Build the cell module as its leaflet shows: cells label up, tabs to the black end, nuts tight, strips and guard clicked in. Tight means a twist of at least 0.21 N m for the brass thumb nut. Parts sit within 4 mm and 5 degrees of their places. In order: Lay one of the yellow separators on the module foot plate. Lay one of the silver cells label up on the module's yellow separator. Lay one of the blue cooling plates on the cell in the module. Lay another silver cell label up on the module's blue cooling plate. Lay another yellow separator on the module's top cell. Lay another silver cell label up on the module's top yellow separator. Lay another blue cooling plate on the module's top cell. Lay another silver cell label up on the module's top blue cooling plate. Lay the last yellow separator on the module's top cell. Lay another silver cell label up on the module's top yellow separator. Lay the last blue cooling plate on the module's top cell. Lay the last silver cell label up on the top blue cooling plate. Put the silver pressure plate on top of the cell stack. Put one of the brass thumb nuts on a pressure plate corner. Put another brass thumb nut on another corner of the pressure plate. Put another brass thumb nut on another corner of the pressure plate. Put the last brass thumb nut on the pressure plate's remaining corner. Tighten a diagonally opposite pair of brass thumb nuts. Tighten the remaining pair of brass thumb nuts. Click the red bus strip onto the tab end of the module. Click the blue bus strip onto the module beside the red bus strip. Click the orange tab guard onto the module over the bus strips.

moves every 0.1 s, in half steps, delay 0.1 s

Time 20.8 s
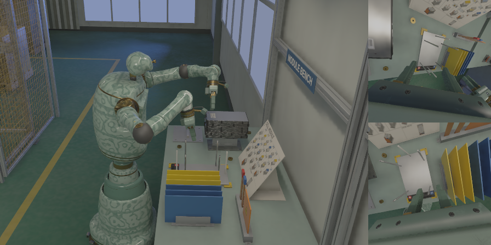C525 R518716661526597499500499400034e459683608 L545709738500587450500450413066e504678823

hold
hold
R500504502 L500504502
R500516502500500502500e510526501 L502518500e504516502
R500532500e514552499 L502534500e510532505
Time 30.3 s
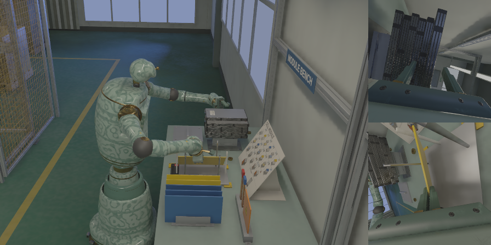C525 R530758683526571565500567426004e459700606 L573737798535500406500400500066e482731854

hold
hold
R498498500
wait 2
R498496500
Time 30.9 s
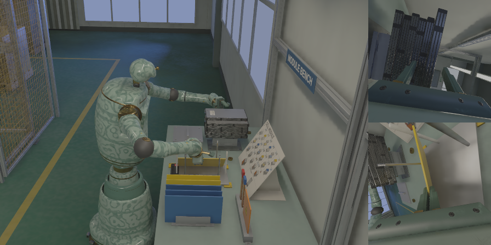C525 R530760683526571565500567426004e459700607 L573737798535500406500400500066e482731854

L498498502
hold
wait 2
R498498500500500500530 L498498500498500500460
L498498500498500500460
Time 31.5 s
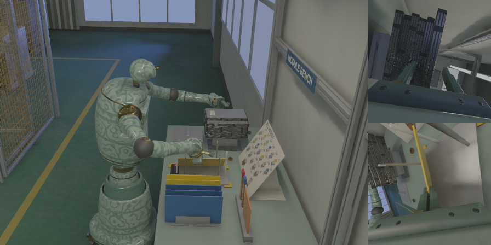C525 R530760683526572565500567426004e459700607 L573737798535500406500400500065e482731854

L500498500500500500460
L500498500500500500475
hold
hold
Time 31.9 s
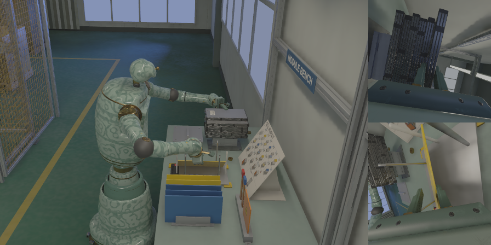C525 R530760683526572565500567426034e459700606 L573737798534500406500400500020e482731854

R498510494496500500500
R497530484492500499500
R498546476488500499500 L496482498502500500500
R498552474486500499500e508500503 L490460495506500498500
